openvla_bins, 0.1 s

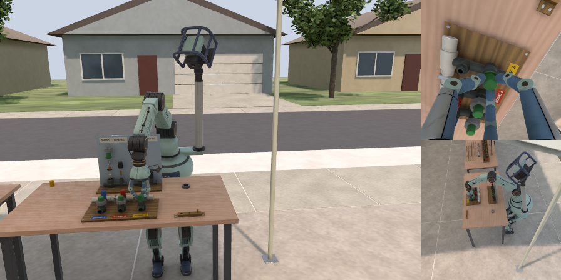R -324 260 1528, 1 97 23, -10 23 -97, 21, tips 0 -19 146, 15 9 147, -17 9 146. Base. Camera 685, -1 -97 -23

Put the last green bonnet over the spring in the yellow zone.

127 128 129 128 128 128 12 128 128 128 128 128 128 128 128 128 128 128 128
